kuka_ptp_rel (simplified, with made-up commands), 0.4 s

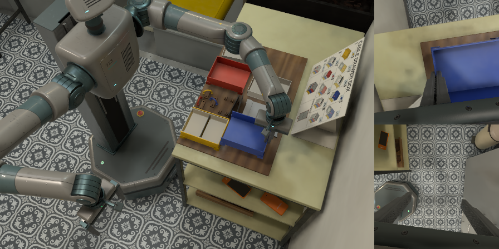R joints -7 114 10 114 113 -82 26, 442 -511 261, 0 0 -100, 0 -100 0, 128. L joints 91 11 -88 55 -91 92 -37, 767 77 137, 1 0 -100, -99 -15 -1, 2. Torso joints 663. Base. Camera 881 -627 1439, -29 40 -87, 85 52 -4

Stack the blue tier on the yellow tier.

R: PTP_REL {A1 0.01, A2 -0.08, A3 -0.06, A4 -0.07, A5 -0.05, A6 -0.02, A7 -0.10}
L: PTP_REL {A1 -0.25, A2 7.16, A3 0.46, A4 23.44, A5 0.63, A6 0.38, A7 16.29}
L: GRIP(0.0)
